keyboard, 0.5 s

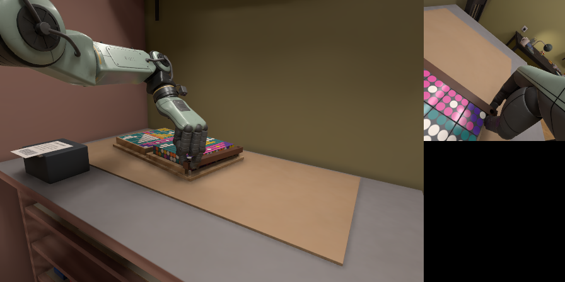R -50 237 614, -1 100 -7, 75 -4 -66, 5, tips 20 38 148, 21 71 150, 8 54 76, -13 52 67. Base. Camera 296, 1 28 96, 100 -4 0

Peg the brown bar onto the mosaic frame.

> f4 s1 x5
